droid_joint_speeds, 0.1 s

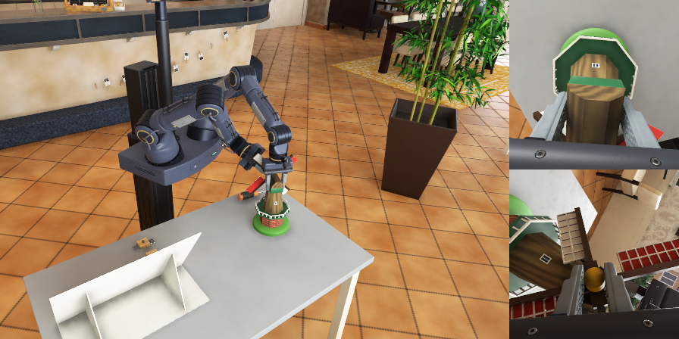R joints -11 59 25 122 41 -80 26, 507 -19 217, 90 -4 -43, 41 39 82, 21. L joints -37 68 -17 57 -2 65 163, 562 -77 200, 1 0 -100, -74 -68 0, 51. Torso joints 579. Base. Camera 1037 -1208 1018, -38 76 -52, 88 48 5

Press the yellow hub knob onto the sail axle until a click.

[0.00, 0.00, 0.00, 0.00, 0.00, 0.00, 0.00, 0.60, 0.00, 0.00, 0.00, 0.00, 0.00, 0.00, 0.00, 0.33, 0.000, 0.000, 0.000, 0.00]
